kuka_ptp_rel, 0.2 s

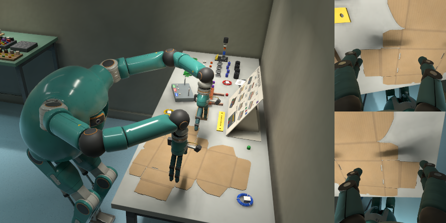R joints 121 61 -76 78 -75 89 -46, 608 -166 118, 2 14 -99, 1 -99 -14, 126, tips 0 -73 146, 12 72 147, -12 72 147. L joints 122 62 -78 79 -74 89 -45, 604 170 111, 0 -13 -99, 1 -99 13, 126, tips 0 74 146, 12 -72 147, -12 -72 147. Torso joints 351. Base. Camera 844 -1061 943, -27 80 -53, 94 34 3

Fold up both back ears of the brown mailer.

R: PTP_REL {A1 -1.10, A2 -0.30, A3 -0.21, A4 0.18, A5 -0.63, A6 -1.16, A7 -0.01}
R: GRIP(107.0)
R: SET_thumb({thumb_x 0.0, thumb_y 4.0, thumb_z 0.0})
R: SET_index({index_x 0.0, index_y -4.0, index_z 0.0})
R: SET_middle({middle_x 0.0, middle_y -4.0, middle_z 0.0})
L: PTP_REL {A1 -0.92, A2 -0.38, A3 -0.18, A4 -0.24, A5 -0.54, A6 -0.93, A7 -0.26}
L: GRIP(107.3)
L: SET_thumb({thumb_x 0.0, thumb_y -4.0, thumb_z 0.0})
L: SET_index({index_x 0.0, index_y 4.0, index_z 0.3})
L: SET_middle({middle_x 0.0, middle_y 4.0, middle_z 0.3})
